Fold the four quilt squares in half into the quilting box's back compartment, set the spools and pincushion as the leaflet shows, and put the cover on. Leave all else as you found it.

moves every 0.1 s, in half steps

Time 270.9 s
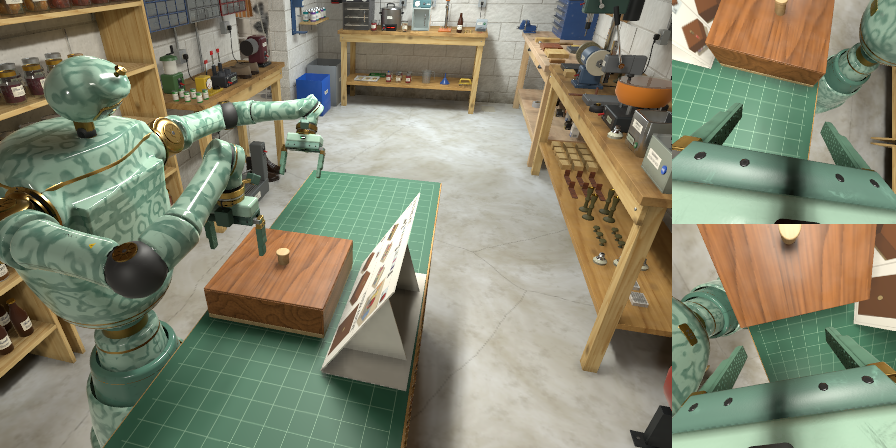C532 R441646454500600500597500476110e419610390 L468651568485581444403500525110e405615610

R457496427 L492490511503500499500
R457498427 L494492508
R461498434 L495496504
R468498442
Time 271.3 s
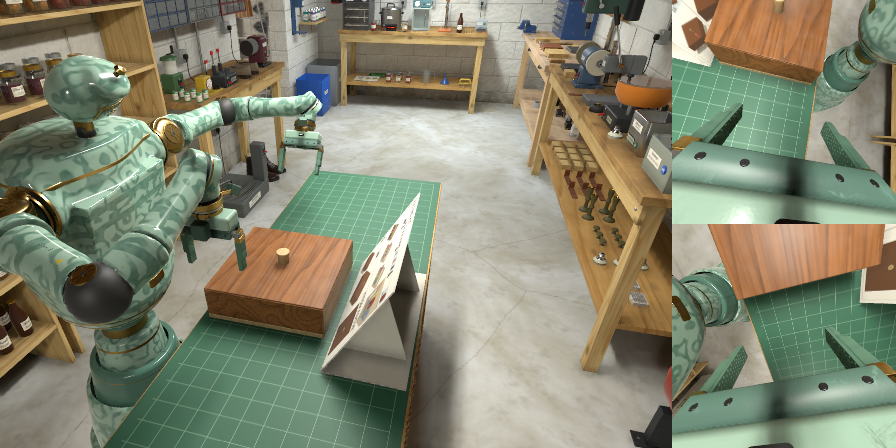C532 R433646440500600500597500476110e411610376 L467650570486582444403500525110e403611611

R474500455e468506458
R481500467
R489500483
R494500494500500500500 L500498500
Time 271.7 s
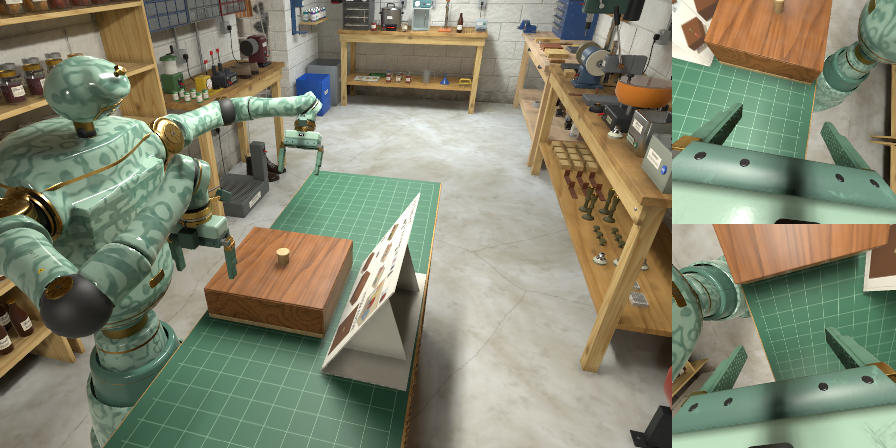C532 R430646434500600500597500476110e405610369 L467650570486582444403500525110e403611611

R498500499
R500500500
hold
hold
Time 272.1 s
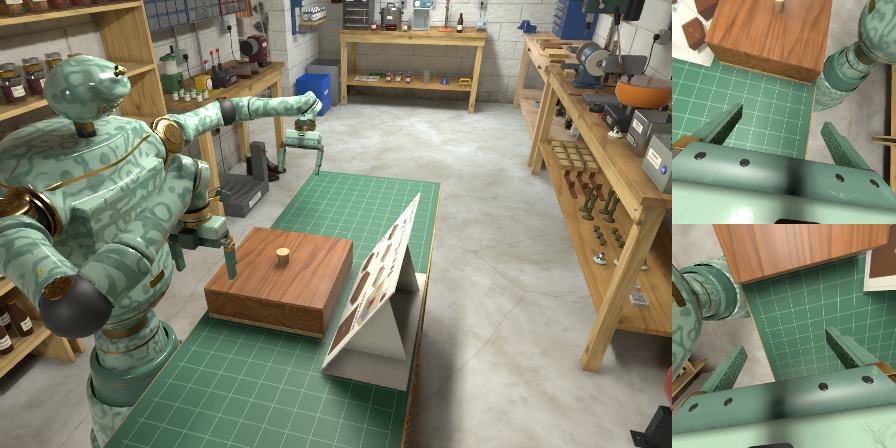C532 R430646434500600500597500476110e405610369 L467650570486582444403500525110e404612611

hold
hold
hold
hold
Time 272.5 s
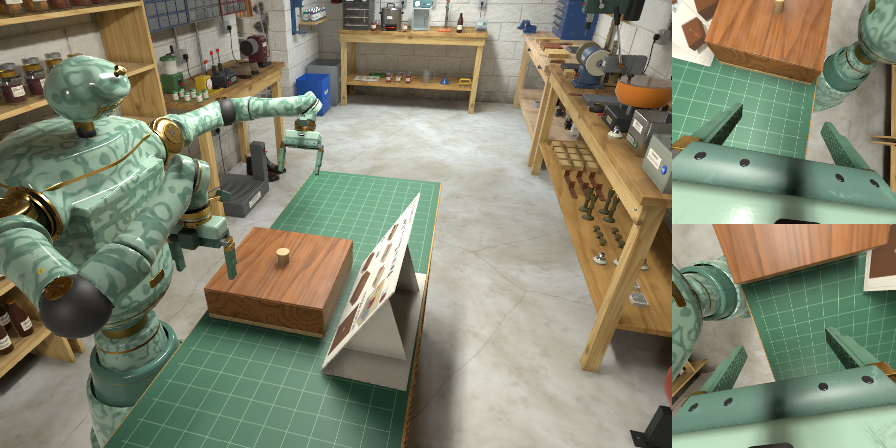C532 R430646434500600500597500476110e405610369 L467650570486582444403500525110e404612611

hold
hold
hold
hold
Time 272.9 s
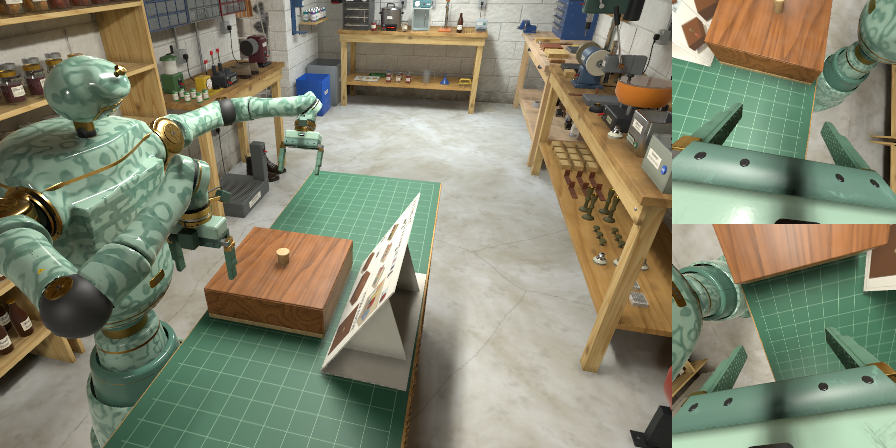C532 R430646434500600500597500476110e405610369 L467650570486582444403500525110e404612611

done
